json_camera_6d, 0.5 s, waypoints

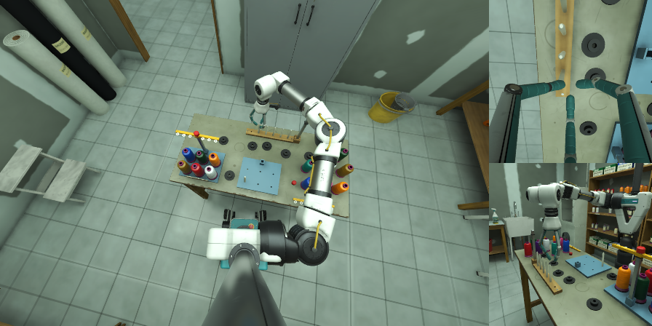R 91 -236 1041, 0 37 93, -63 72 -29, 22, tips 0 -17 199, 15 9 199, -15 8 199. Base. Camera 1035, 0 -36 -93
{"arm": {"position": [0.091, -0.236, 1.041], "rotation": [0.777, 0.585, -0.234, -0.630, 0.722, -0.287], "gripper": 0.022, "thumb": [0.000, -0.017, 0.199], "index": [0.015, 0.009, 0.199], "middle": [-0.015, 0.008, 0.199]}, "base": [0.000, 0.000, 0.000]}

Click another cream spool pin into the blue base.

{"arm": {"position": [0.096, -0.251, 1.057], "rotation": [0.777, 0.588, -0.227, -0.630, 0.725, -0.278], "gripper": 0.022, "thumb": [0.000, -0.017, 0.199], "index": [0.016, 0.009, 0.199], "middle": [-0.015, 0.008, 0.199]}, "base": [0.000, 0.000, 0.000]}
